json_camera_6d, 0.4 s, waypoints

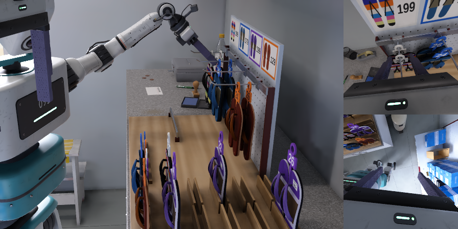R -234 -11 651, -1 93 36, -28 34 -90, 128. L 157 -214 1640, 69 65 32, 9 36 -93, 62. Base. Camera 1572, 1 -93 -36
{"right": {"position": [-0.234, -0.011, 0.651], "rotation": [0.961, 0.111, -0.253, -0.276, 0.343, -0.898], "gripper": 0.128}, "left": {"position": [0.157, -0.214, 1.640], "rotation": [0.716, -0.672, -0.189, 0.095, 0.362, -0.927], "gripper": 0.062}, "base": [0.000, 0.000, 0.000]}

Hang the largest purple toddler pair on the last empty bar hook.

{"right": {"position": [-0.234, -0.011, 0.652], "rotation": [0.961, 0.111, -0.253, -0.276, 0.343, -0.898], "gripper": 0.128}, "left": {"position": [0.147, -0.223, 1.634], "rotation": [0.715, -0.671, -0.196, 0.087, 0.364, -0.927], "gripper": 0.062}, "base": [0.000, 0.000, 0.000]}
